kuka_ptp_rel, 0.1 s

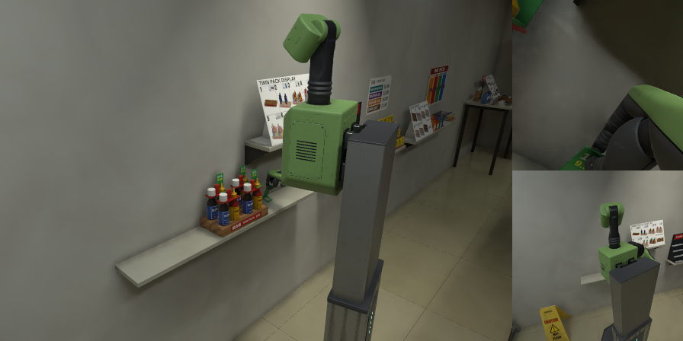R joints -1 46 51 8 51, 474 -620 84, 47 -21 -86, 79 -34 52, 0, tips 15 38 124, 17 50 125, 6 43 69, -10 41 61. Torso joints 854. Base. Camera -257 984 844, 42 -83 -36, -89 -45 2

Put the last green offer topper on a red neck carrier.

PTP_REL {A1 -1.30, A2 0.63, A3 1.97, A4 -1.59, A5 0.50}
GRIP(0.2)
SET_middle({middle_x 0.0, middle_y 0.1, middle_z -1.2})
SET_ring({ring_x 0.0, ring_y 0.2, ring_z -1.8})
